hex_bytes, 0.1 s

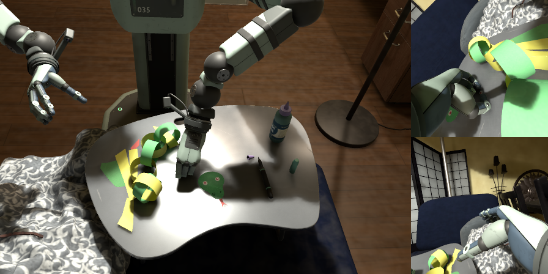R -253 538 535, 76 38 -53, -39 -39 -83, 81, tips 13 -10 103, 18 89 104, 3 90 105, -11 90 102. L -15 723 515, -18 98 -4, 10 6 99, 7, tips 15 -25 90, 15 -54 91, 5 -37 62, -9 -34 55. Camera 932, 5 75 65, 100 -7 0

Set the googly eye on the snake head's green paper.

8008008008008008000008008008008008008008008008008008008007FF7F37FF800800800E5F800800800800800800800800800800800800
